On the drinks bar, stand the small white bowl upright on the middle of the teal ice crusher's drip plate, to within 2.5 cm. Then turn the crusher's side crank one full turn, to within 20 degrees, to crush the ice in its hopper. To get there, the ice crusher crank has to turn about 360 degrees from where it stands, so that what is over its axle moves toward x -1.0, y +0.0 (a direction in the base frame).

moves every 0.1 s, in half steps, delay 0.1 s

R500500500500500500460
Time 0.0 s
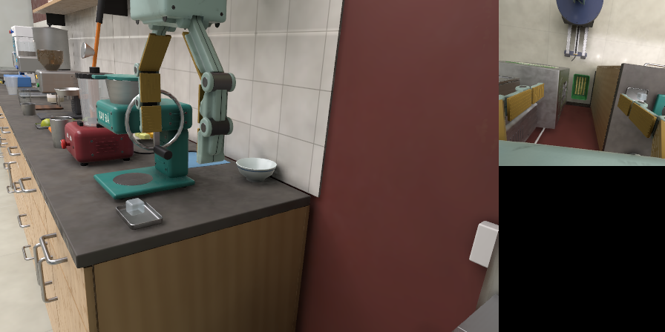C517 R475532374500600500441500581176e413371308

R502504514500498500460
R504510534501496498460
R508518562505490494460
R509524583509484489460
R510526599512480481460
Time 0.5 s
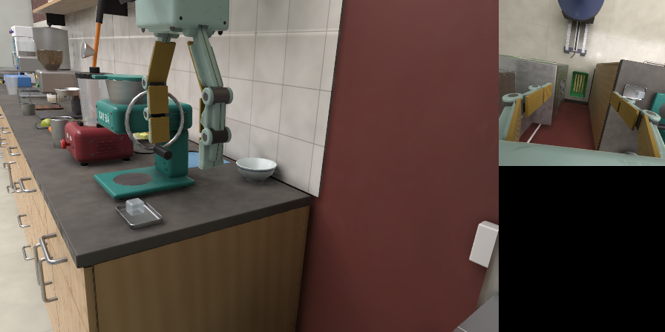C517 R476535385503600503435500576135e413375315

R512528603514476478460
R510526601518472476460
R513526601521472476460
R512528603522472474460
R512526603522472474461
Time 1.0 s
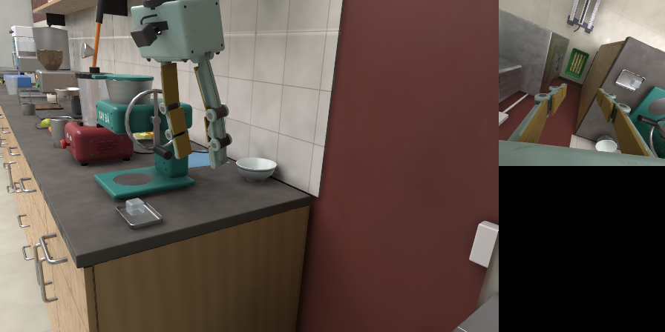C517 R479542411519597517420505560066e412381326

R513530604524472476500
R514530607524472476500
R512532608523472477500
R511530610524472478500
R511532610527472478500
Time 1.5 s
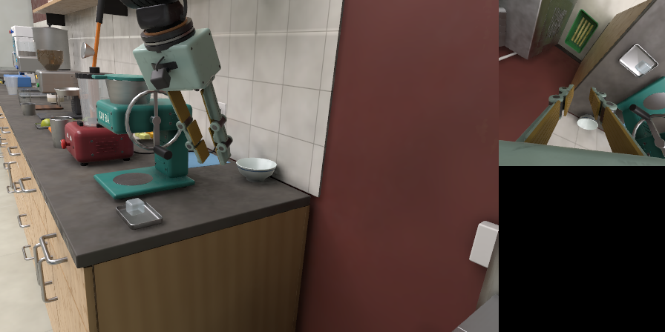C517 R482550438529588538409513540042e413390338

R512532608527472478500
R512532608527472478500
R511532610529472479500
R510532609529474479500
R510532609530474480500
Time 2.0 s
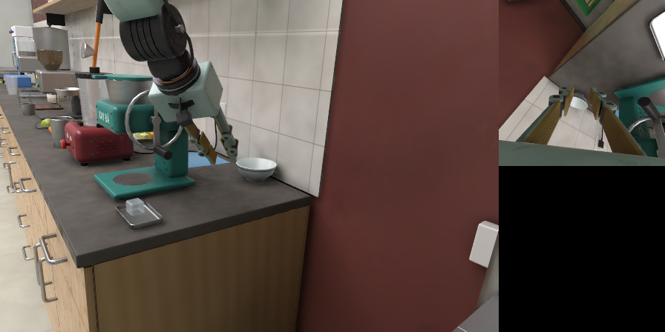C517 R485559466532572562405523522042e419406351

R510530609532474479500
R511530607532476479500
R508530605529478482500
R509528600527482485500
R506522583521488489500
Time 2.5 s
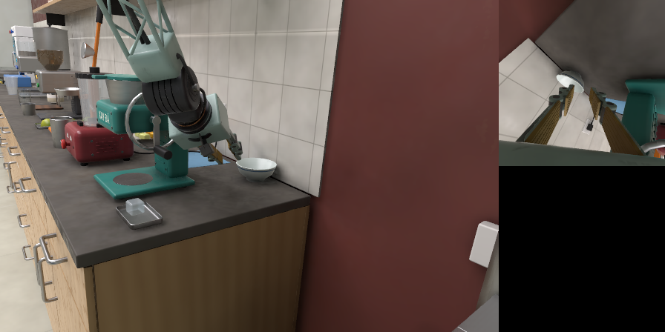C517 R488567494527553580406534509042e426429364

R503516561516494492500
R501506534
R502502514507498498500
hold
hold
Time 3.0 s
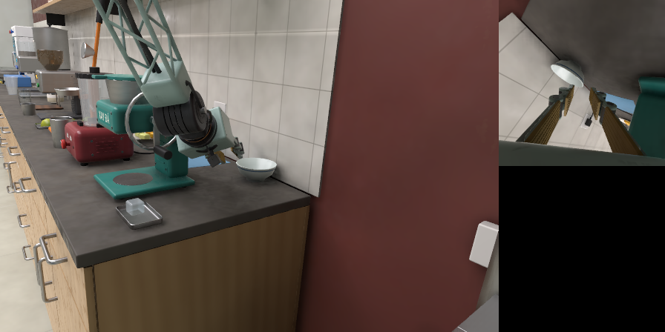C517 R488569502526546585407537509042e428437368

R502500501
R505508514
R511516529
R516528545
R520536553
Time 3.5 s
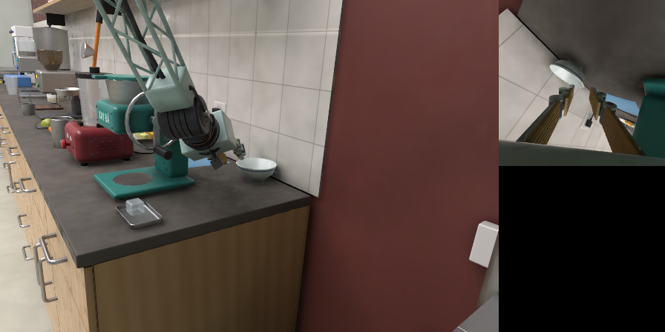C517 R490572508526546585407537509042e428443371

R520540559
R519538557
R514528544
R510518530
R505508514
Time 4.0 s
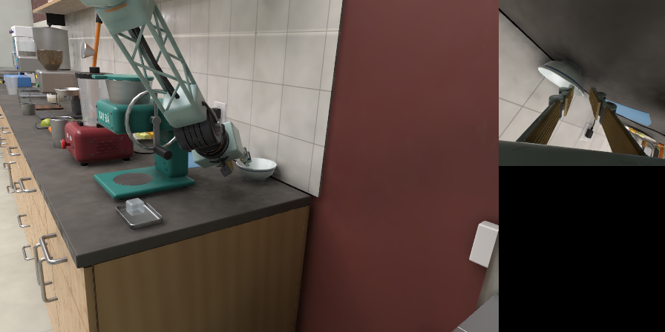C517 R494580520526546585407536508042e430458377

hold
R500500500
hold
hold
hold
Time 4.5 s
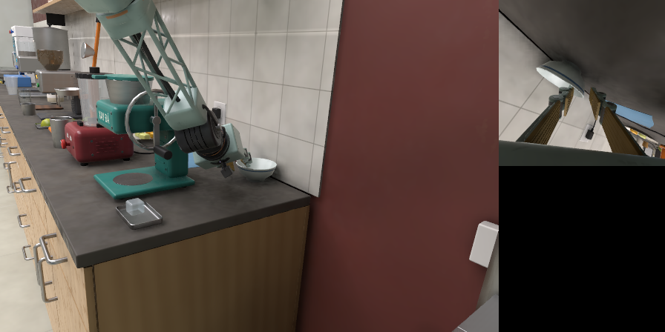C517 R495581521526545585407537509042e430459377

R500500500500500500460
R500500500500500500460
R500500500500500500460
hold
hold
hold
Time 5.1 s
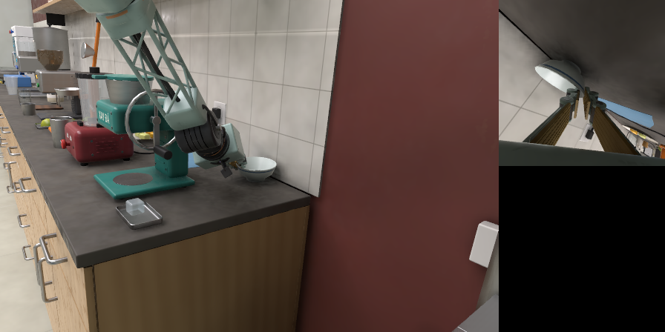C517 R495581521526545585407537509009e430459377

R500494497
R498480493
R494462485
R493450479
R493450479
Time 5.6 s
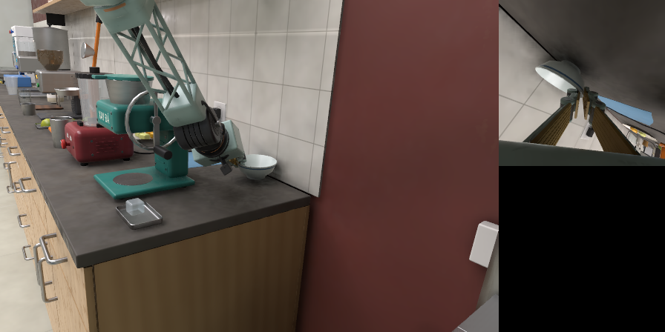C517 R494574518527545585407537509007e429452375

R495462484
R497476490
hold
R500496500
hold
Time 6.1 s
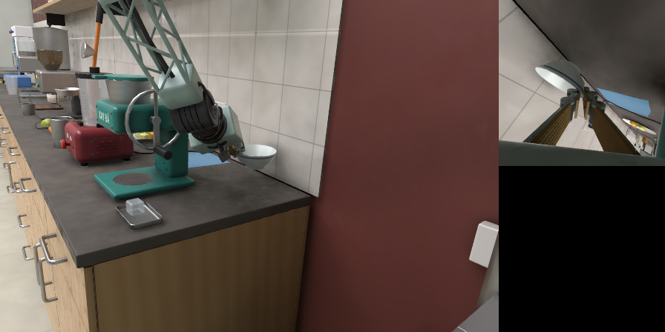C517 R493569516526546585407536509007e428446373

hold
R493492482
R485484461
R476470433
R470466418
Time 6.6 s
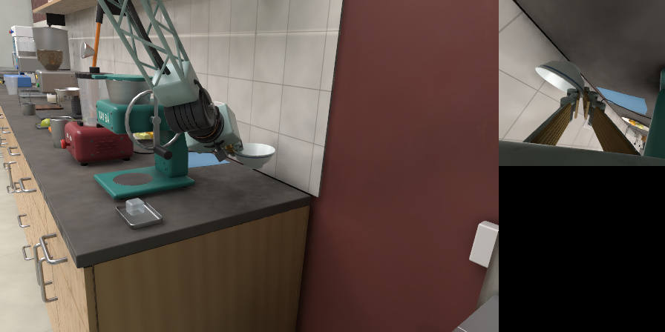C517 R490566508527545585408537510007e427439370

R464462406
R462460402
R461462404496500502500
R455464405496502502500
R451468406496508502500
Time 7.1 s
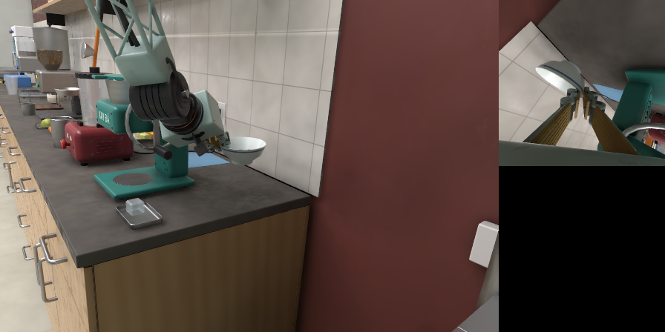C517 R479555481529545585408537512007e423418358

R447472408497512500500
R440476411498514499500
R436482413500516500500
R429488415499518502500
R422496422497518500500
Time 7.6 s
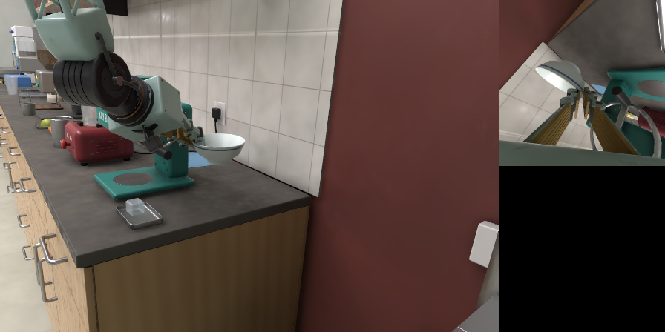C517 R465550460538545581410536522007e411402352

R414504431498520499500
R407512443498520499500
R401518459498520499500
R395524472498518499500
R393532488498514499500
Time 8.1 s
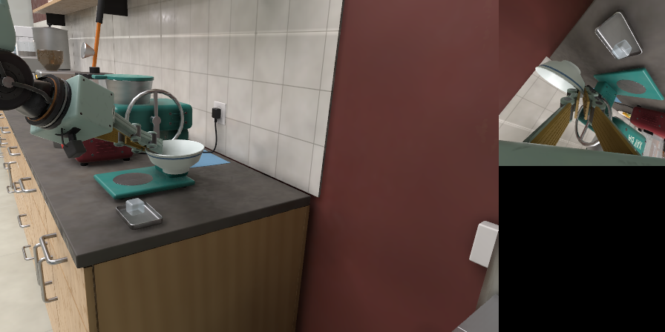C517 R441553446550546574414536536007e390399358

R391536504498510499500
R393540518
R397542532
R405542548500500500500
R415540561
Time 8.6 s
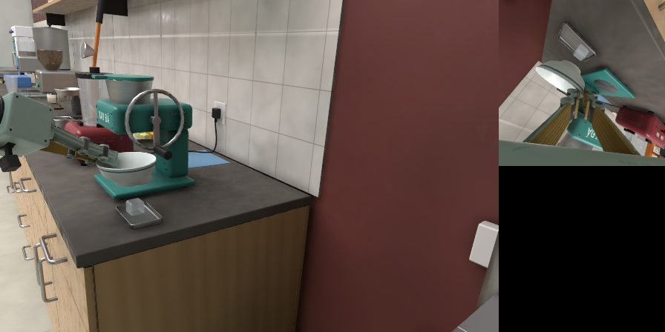C517 R415562451554545571416537540007e367408371

R434536578
R453532593
R478524604
R495516608
R510512609
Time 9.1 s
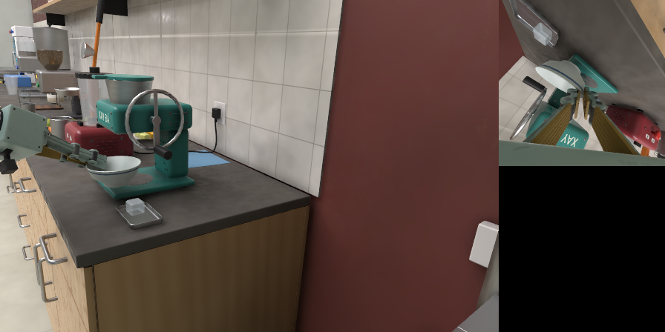C517 R405570475555546570417538541007e357419380

R514512602
R514514587
R511514564
R509514540
R507516523
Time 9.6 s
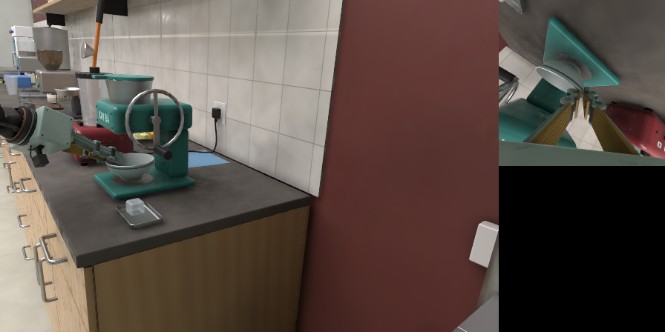C517 R407574495554546570416537540007e358428386

R503510510
hold
hold
hold
R503502500500500500523
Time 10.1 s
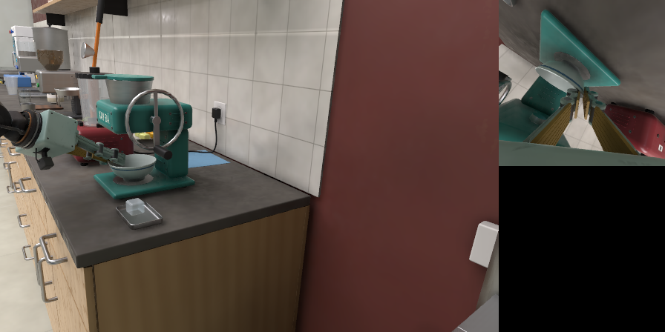C517 R407575496553546571416537539007e359430386

hold
hold
hold
R500500500
hold
R495496494
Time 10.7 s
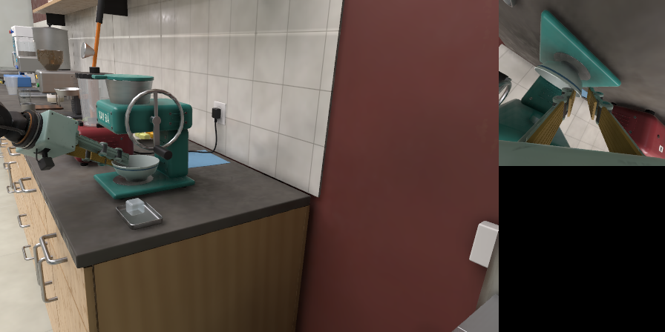C517 R408576496554546571416537539030e359430386

R486488482
R474476468
R464468452
R457464444
R458464443500502500500
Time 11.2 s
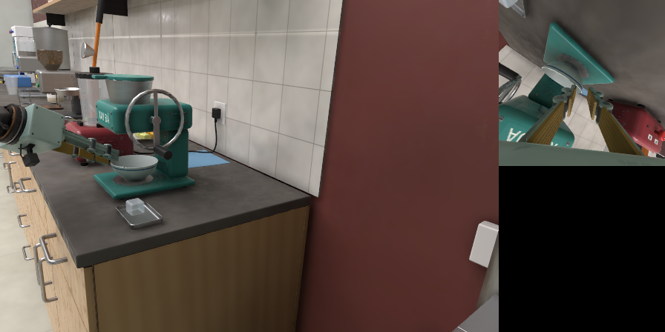C517 R400570487553545572416537539030e354422382

R464470452
R474478465
R485488481
R495494494
hold
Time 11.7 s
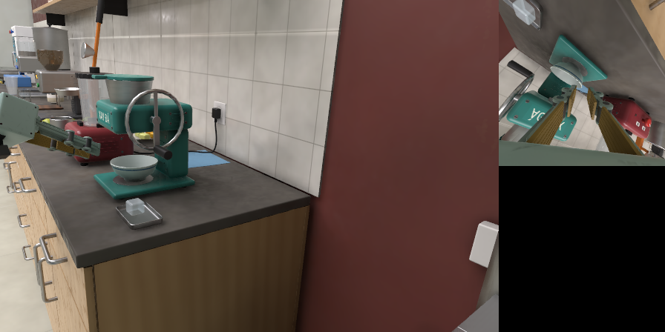C517 R394564479553545571416537540030e350415378

hold
R506494479498500499540
R513486457495496496500
R521474430490490490500
R528472418483484482500
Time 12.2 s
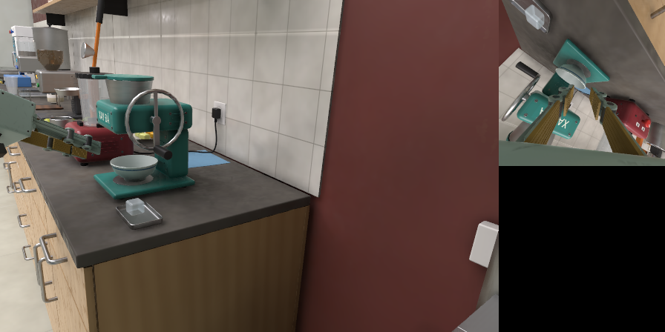C517 R397562471553546571416541536057e352410374

R539470414480480477500
R548472418478478476500
R561476431478478476500
R573478445478476476500
R587486469478476476500
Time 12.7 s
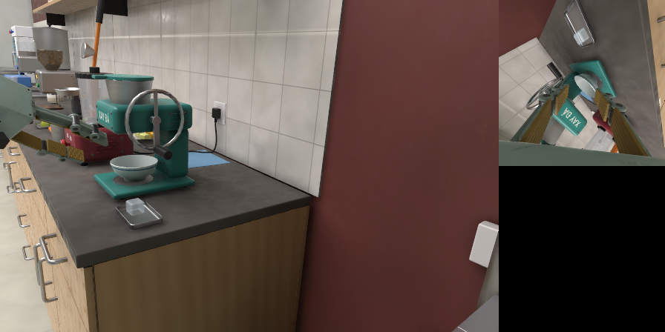C517 R410555452548548573423563510070e366399364

R595494492478476476500
R595502515480478474500
R592508528480476474500
R586512539481476475500
R585516543481476475500
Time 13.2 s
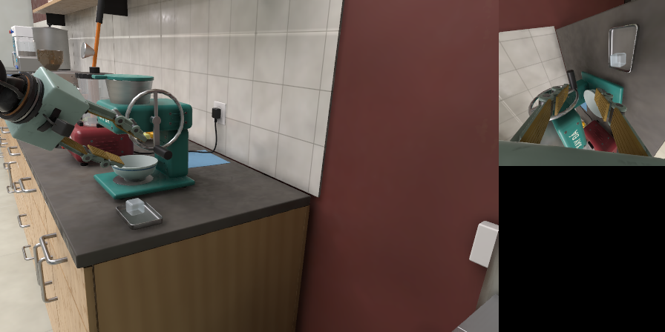C517 R433555456544551574440578481070e386399360

R579522551484478478500
R571526555487480480500
R552528548491486488500
R532522537496494495500
R513512520
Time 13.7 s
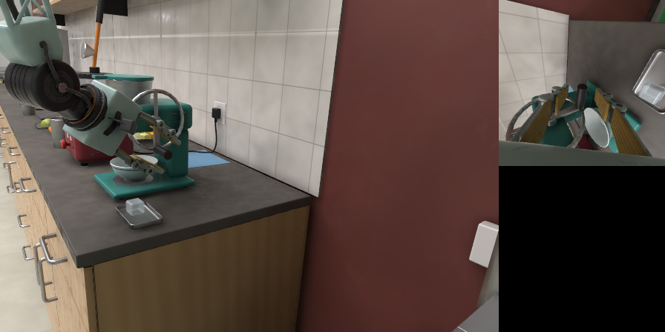C517 R449561468540553575456583465070e398407363

hold
hold
hold
hold
hold
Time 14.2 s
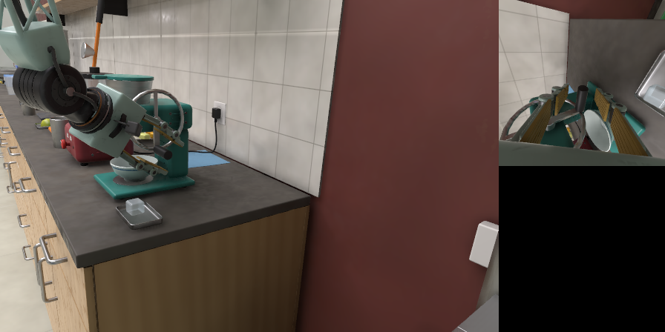C517 R450562469540553575456583466070e399408363

R500500500500500500460
R500500500500500500460
R500500500500500500460
R500500500500500500460
R500500500500500500473
hold
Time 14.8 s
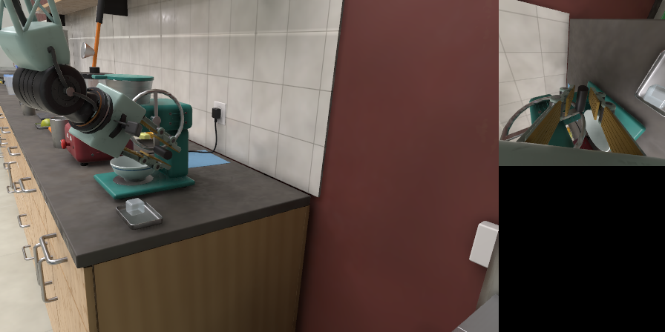C517 R450562469540553575456583466024e399408363

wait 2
R506500505
R519500515
R538496529
R552486540500500500506
R558470542
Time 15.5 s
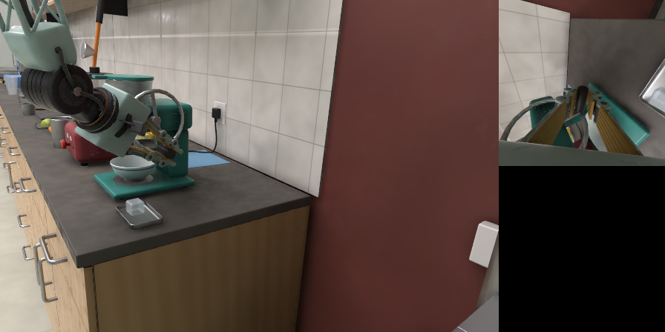C517 R454562472540554574455582464022e402409363

R555450540
R544432531
R530418520
R512410507
R495408494
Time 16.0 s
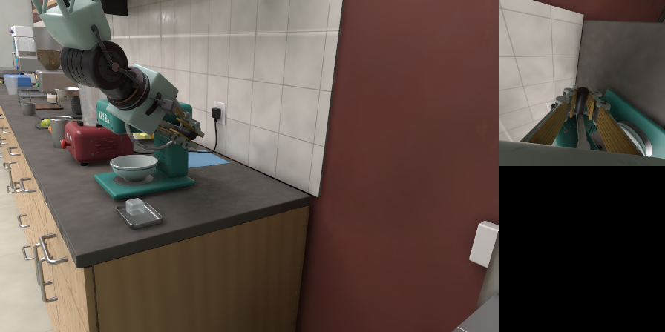C517 R465547481541552575456583466022e403403357

R479416484
R465424473
R454434465
R446444458
R437456454
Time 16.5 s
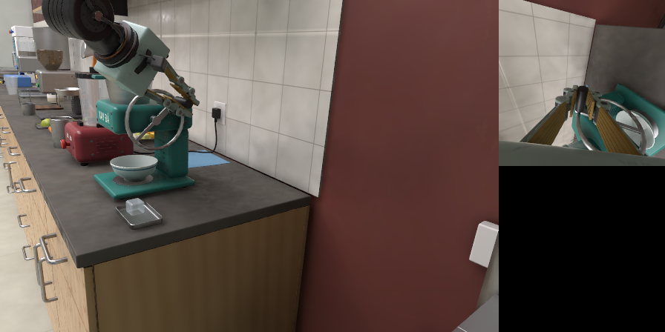C517 R458528475541553574456583466023e394388345

R434470451
R431484449
R431498449
R434514451
R437534454
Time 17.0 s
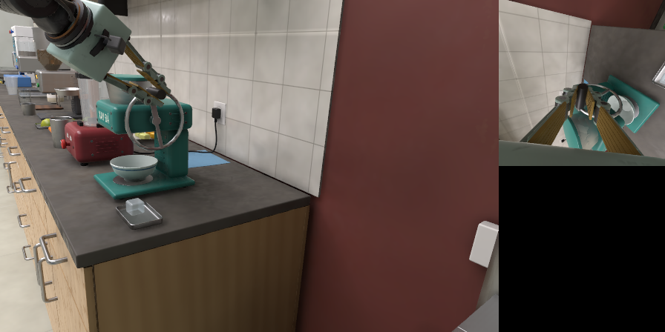C517 R442524462541553574456583466023e385380340

R447554461
R460572469
R478586483
R492592497
R511592509
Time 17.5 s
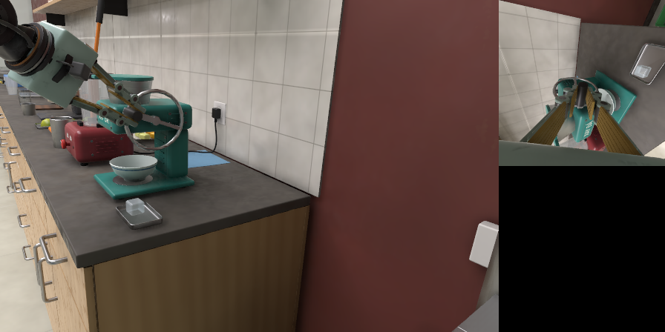C517 R432539455541551576456584467023e384388349

R527588521
R540576531
R551566539
R555550543
R557536544
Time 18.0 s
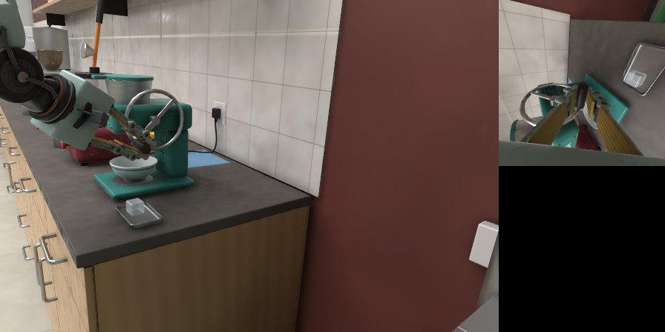C517 R440558461540552575456583466023e394403361

R549522538
R536512528
R522508517
R511506509
hold
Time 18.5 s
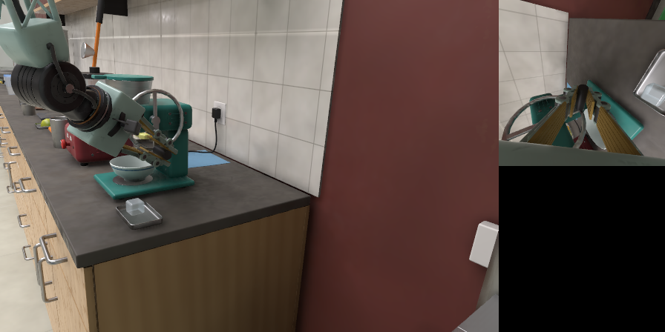C517 R449561468540553575455583465023e399408363

hold
R502504501498502499540
R502504501500500500540
R502504501500500500540
R502502501500500500540
